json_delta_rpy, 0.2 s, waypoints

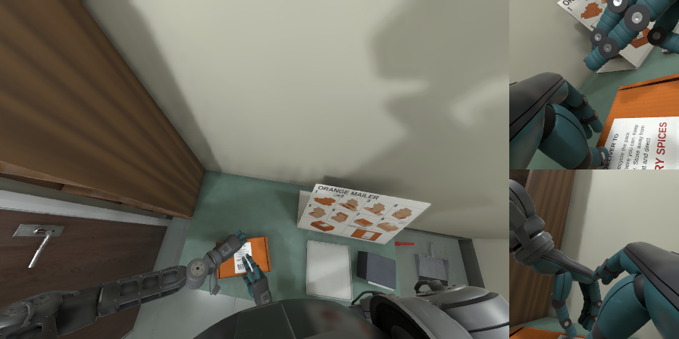R 107 49 953, 78 38 -50, 60 -23 77, 96, tips 16 -14 122, 24 101 126, 6 104 125, -10 40 66. L 197 58 909, 10 -25 -96, -49 83 -27, 19, tips 15 -31 124, 21 -64 125, 4 -65 125, -12 -65 122. Base. Head -12 69. Camera 215 -11 1713, 35 -8 -93, -21 -98 0

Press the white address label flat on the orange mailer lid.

{"right": {"position": {"x": -0.3, "y": -0.6, "z": -0.2}, "thumb": {"thumb_x": -1.0, "thumb_y": 4.0, "thumb_z": 1.0}, "index": {"index_x": 0.0, "index_y": 3.0, "index_z": -1.0}, "middle": {"middle_x": 0.0, "middle_y": -0.1, "middle_z": -0.1}, "ring": {"ring_x": 0.0, "ring_y": 0.0, "ring_z": 0.1}}, "left": {"position": {"x": -0.4, "y": 0.5, "z": -7.3}, "rotation": {"roll": 0.0, "pitch": -0.3, "yaw": 0.1}, "grip": 0.33, "thumb": {"thumb_x": -2.0, "thumb_y": 13.0, "thumb_z": 2.0}, "index": {"index_x": 0.2, "index_y": 0.3, "index_z": 0.3}, "middle": {"middle_x": -0.5, "middle_y": -0.7, "middle_z": -0.2}}, "base": {"forward": -0.1, "left": -0.1, "turn_left": 0.0}}
